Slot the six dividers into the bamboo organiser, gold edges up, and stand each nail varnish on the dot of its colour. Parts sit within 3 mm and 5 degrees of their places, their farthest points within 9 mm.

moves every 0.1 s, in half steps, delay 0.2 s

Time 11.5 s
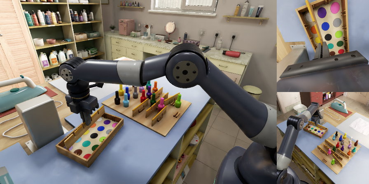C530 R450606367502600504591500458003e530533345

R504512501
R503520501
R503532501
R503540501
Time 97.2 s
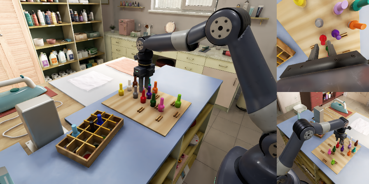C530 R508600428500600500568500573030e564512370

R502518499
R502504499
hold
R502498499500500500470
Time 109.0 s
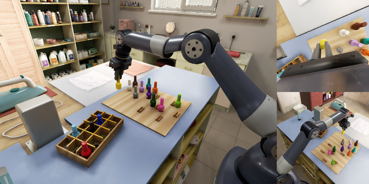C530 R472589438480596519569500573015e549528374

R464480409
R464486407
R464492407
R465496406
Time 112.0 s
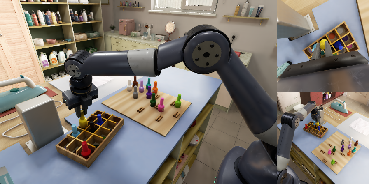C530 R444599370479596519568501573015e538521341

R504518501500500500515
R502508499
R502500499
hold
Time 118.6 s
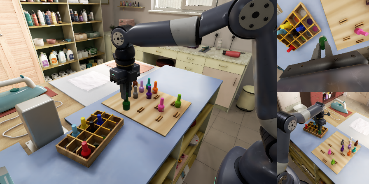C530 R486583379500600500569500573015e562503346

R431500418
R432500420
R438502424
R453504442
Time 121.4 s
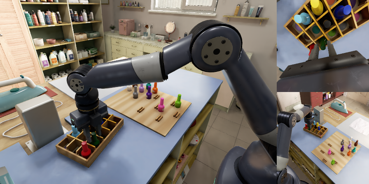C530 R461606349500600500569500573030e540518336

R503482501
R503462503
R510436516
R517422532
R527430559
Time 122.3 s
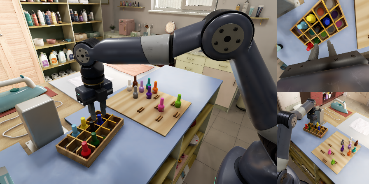C530 R466589362500600500569500573030e547512341

R545500599
R545500599
R542498598
R543500599
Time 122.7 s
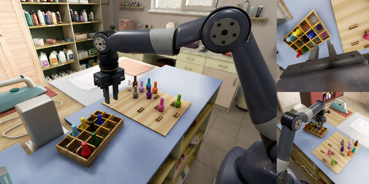C530 R474587383500600499569501573030e551511350

R542502598
R542502598
R542504598
R543508599
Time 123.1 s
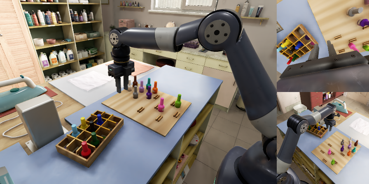C530 R483587405500600499569501573030e554514360

R542514596
R540524590
R536532581
R525534555
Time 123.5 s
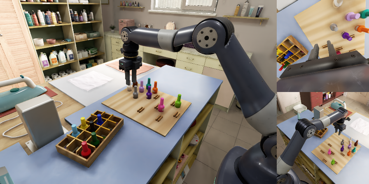C530 R492590427500600499569501573030e555520371

R513530525
R505518507
hold
hold
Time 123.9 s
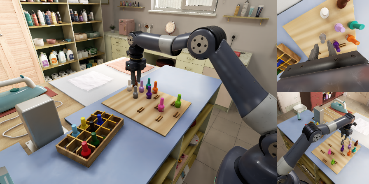C530 R498597440500600499569500573030e556526379

hold
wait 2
R499498496
hold
hold
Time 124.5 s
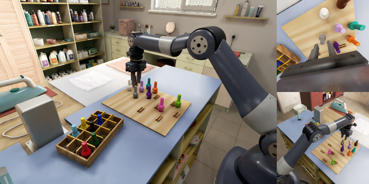C530 R498598440500600500569500573030e555526379

hold
R502516499
R502532499
R502538499
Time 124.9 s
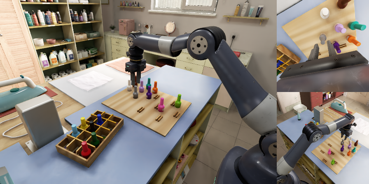C530 R497598440500600500569500573030e555526379

R502532499
R501518497
hold
R502498499
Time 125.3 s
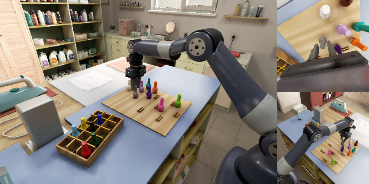C530 R497606439500600500569500573030e554528379

R502498499500500500470
hold
hold
hold
hold
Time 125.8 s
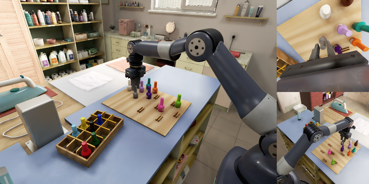C530 R497606439500600500569500573021e554528380

hold
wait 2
R502482499
R501464497
R497438484
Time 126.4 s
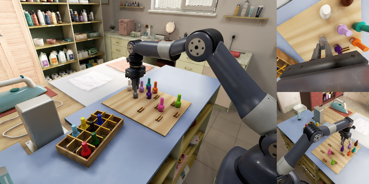C530 R497606439500600500569500573015e554528379

R491420467
R481422445
R472438425
R467456410
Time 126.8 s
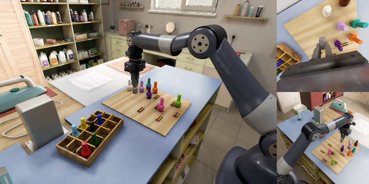C530 R496594436500600500569500573015e555524376

R467470406
R465482404
R464490402
R464496402
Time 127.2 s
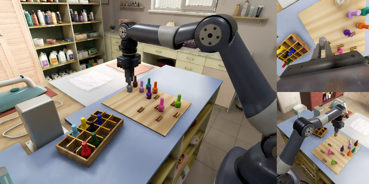C530 R489584418500600500569500573015e555516365

R464498402
R464498402
R464498402
R465500406
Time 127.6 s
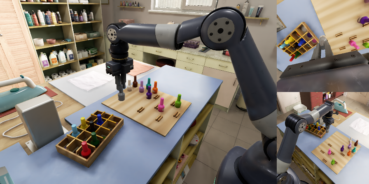C530 R480583396500600500569500573015e553512355

R469502411
R478504436
R488504460
R496502482
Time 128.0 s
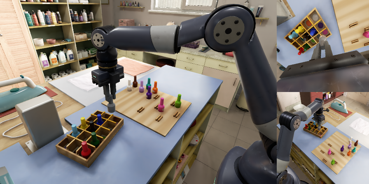C530 R472583376500600500569500573015e551510346

hold
hold
hold
hold
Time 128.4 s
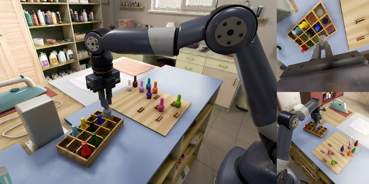C530 R470584370500600500569500573015e550511344

hold
R505496502
hold
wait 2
R502516499
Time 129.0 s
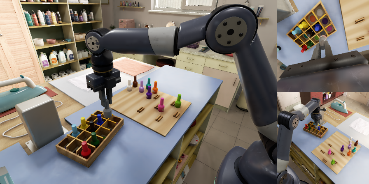C530 R470584370500600500569500573015e550510344

R502536499
R502560499
R504578499
R504574499
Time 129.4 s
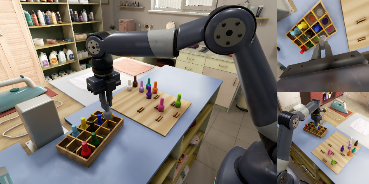C530 R470588370500600500569500573015e549511344

R504554499
R503534501
R503520501500500500515
hold
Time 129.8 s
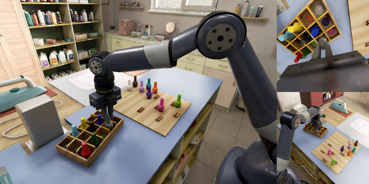C530 R470603370500600500569500573015e546514345

R504500499
hold
hold
hold
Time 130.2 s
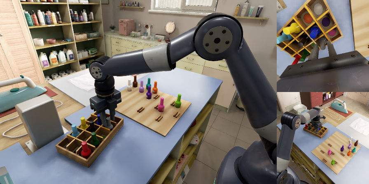C530 R470606370500600500569500573030e545515345

R503484501
R505464502
R513440514
R523422530
R537432551
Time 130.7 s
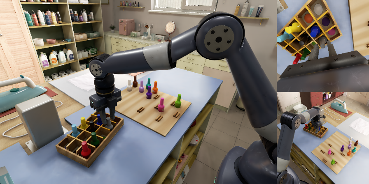C530 R471603370500600500569500573030e546514345

R550450570
R558470582
R561484585
R562494587
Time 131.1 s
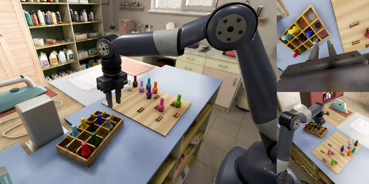C530 R478589381500600500569500573030e553509348

R560498587
R560498587
R559500585
R562502587
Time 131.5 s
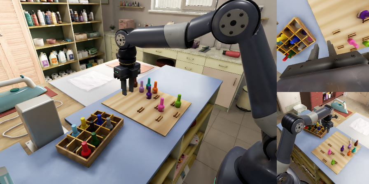C530 R490587400500600499569500573030e560507355

R561504585
R561510585
R559516585
R555524578
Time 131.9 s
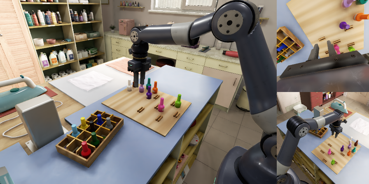C530 R503588419500600499569500573030e564509363

R550534570
R532536544
R515530520
R506516504
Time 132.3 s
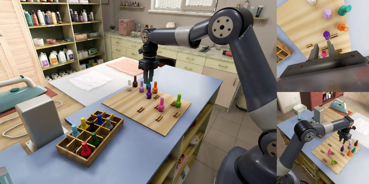C530 R515593437500600499569500573030e567513373

hold
R501498497
hold
hold
hold
